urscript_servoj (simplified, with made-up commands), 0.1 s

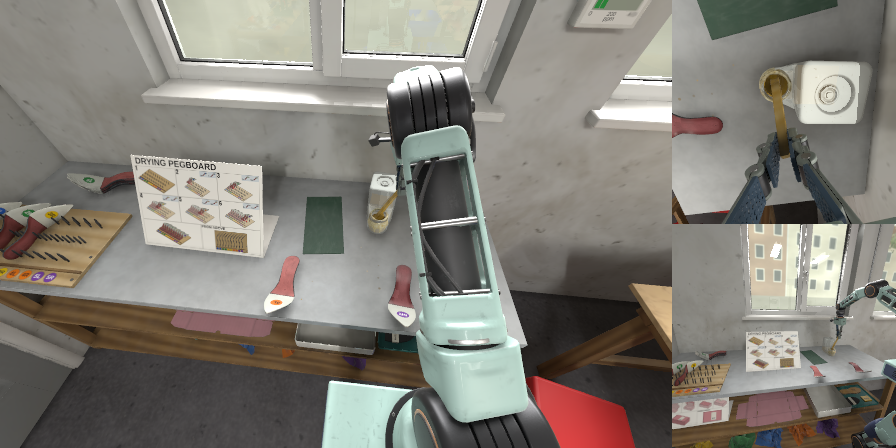R joints -14 53 -20 66 10 62 79, 665 7 195, 2 -12 -99, 99 14 1, 13. Torso joints 410. Base. Head 6 49. Camera -2 143 764, 66 7 -75, 10 -99 0
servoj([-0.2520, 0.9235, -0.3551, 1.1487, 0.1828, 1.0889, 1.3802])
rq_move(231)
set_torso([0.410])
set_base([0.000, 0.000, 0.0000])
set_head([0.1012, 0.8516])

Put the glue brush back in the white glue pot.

servoj([-0.3201, 0.9001, -0.4034, 1.1465, 0.1272, 1.1152, 1.4364])
rq_move(237)
set_head([0.0982, 0.8502])
